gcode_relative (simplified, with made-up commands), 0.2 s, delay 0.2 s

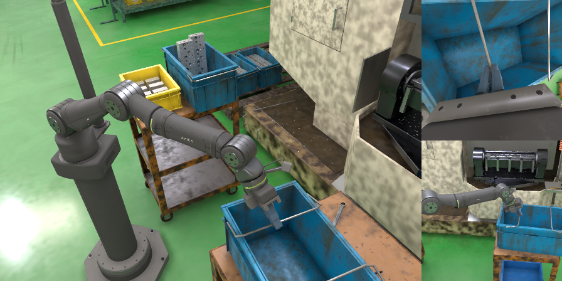R 387 816 973, 26 45 -85, 75 47 47, 5. Camera 979 810 1709, -77 -20 -61, -19 98 -7

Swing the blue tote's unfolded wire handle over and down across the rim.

G91 G1 X0.0 Y0.0 Z0.0 A0.0 B0.0 C0.0 S19.6
